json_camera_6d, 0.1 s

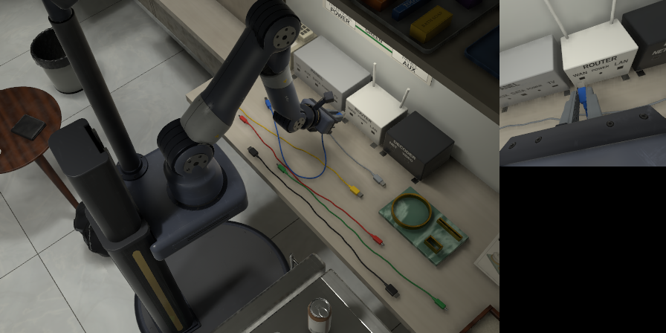R 253 -149 1677, 66 -7 75, 61 63 -48, 15. Camera 1418, -9 -55 -83
{"arm": {"position": [0.253, -0.149, 1.677], "rotation": [0.431, -0.777, -0.458, 0.612, 0.625, -0.485], "gripper": 0.015}}

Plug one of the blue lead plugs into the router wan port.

{"arm": {"position": [0.262, -0.143, 1.694], "rotation": [0.430, -0.779, -0.456, 0.615, 0.623, -0.484], "gripper": 0.000}}
